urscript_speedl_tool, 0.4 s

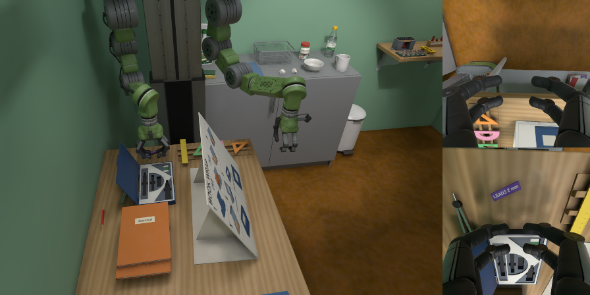R -252 801 935, 2 99 -12, 98 0 21, 20, tips 18 -18 131, 18 18 131, -18 18 131, -18 -18 130. L 263 761 964, -1 100 0, 16 0 -99, 42, tips 18 29 131, 18 -29 131, -18 -29 131, -18 29 130. Base. Camera 1703, 1 63 78, 100 -2 0

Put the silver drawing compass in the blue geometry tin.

speedl(in_tool([0.035, -0.021, 0.042, 0.00, -0.04, 0.06]), a=5) # right
rq_move(214) # right
set_thumb([0.000, 0.000, 0.000]) # right
set_index([0.000, 0.000, 0.000]) # right
set_middle([0.000, 0.000, 0.000]) # right
set_ring([0.000, 0.000, 0.000]) # right
speedl(in_tool([-0.001, 0.001, 0.000, 0.00, 0.00, 0.00]), a=5) # left
rq_move(169) # left
set_thumb([0.000, 0.000, 0.000]) # left
set_index([0.000, 0.000, 0.000]) # left
set_middle([0.000, 0.000, 0.000]) # left
set_ring([0.000, 0.000, 0.000]) # left
set_base([0.000, 0.000, 0.000])
